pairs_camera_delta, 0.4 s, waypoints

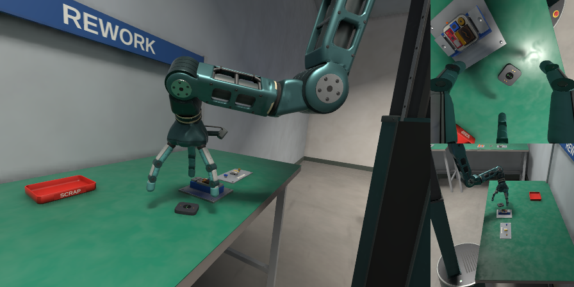R -71 93 500, -7 99 15, -5 15 -99, 147, tips 0 -80 153, 71 41 153, -71 41 153. Base. Camera 1036, 7 -99 -15

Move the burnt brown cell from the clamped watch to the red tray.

position x=+3 y=-14 z=+1 rotation rx=+0.1 ry=-1.0 rz=-0.1 grip=-32 thumb thumb_x=+0 thumb_y=+14 thumb_z=+0 index index_x=-16 index_y=-9 index_z=+0 middle middle_x=+16 middle_y=-9 middle_z=+0 | base forward=+0 left=+0 turn_left=+0.0
